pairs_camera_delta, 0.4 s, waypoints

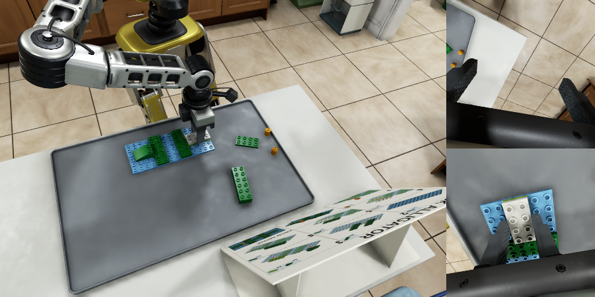R -69 -41 869, -6 60 80, 40 75 -53, 31. L 244 -406 799, -6 60 80, 80 -45 40, 110. Base. Camera 711, 6 -60 -80

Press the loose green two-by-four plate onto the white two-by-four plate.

R: position x=+22 y=-10 z=-14 rotation rx=-0.2 ry=+2.6 rz=+3.5 | L: position x=+0 y=+0 z=+0 | base forward=+0 left=+0 turn_left=+0.0
